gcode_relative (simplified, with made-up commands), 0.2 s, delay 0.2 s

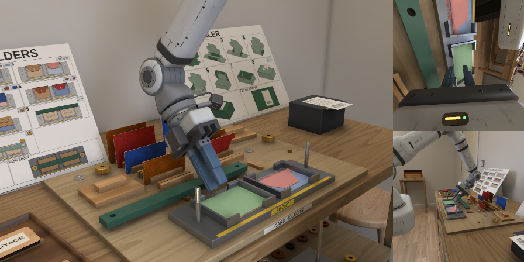R 469 131 877, -65 14 -75, -73 15 67, 22. Base. Camera 101 644 1191, 59 -74 -33, -79 -62 -2

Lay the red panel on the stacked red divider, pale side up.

G91 G1 X13.9 Y-2.7 Z29.1 A-0.6 B-2.7 C0.0 S22.3
